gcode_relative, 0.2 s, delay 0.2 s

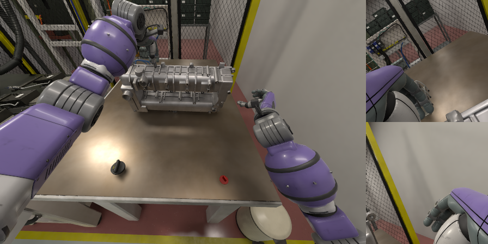R 567 -237 1109, 85 31 -43, 46 -83 31, 60, tips 15 9 124, 21 84 125, 4 84 125, -13 85 122. L 721 160 1189, 20 -5 -98, -98 -6 -20, 25, tips 15 -27 124, 21 -67 126, 4 -67 126, -12 -67 121. Base. Head 3 45. Camera 126 4 1395, 71 4 -70, 5 -100 0

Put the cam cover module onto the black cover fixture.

T1 G91 G1 X11.7 Y15.2 Z-11.1 A5.3 B-2.7 C-5.4 S60.1
T2 G91 G1 X0.0 Y0.0 Z0.0 A0.0 B0.0 C0.0 S8.5
T2 M100 (thumb) 0.0 1.6 1.0
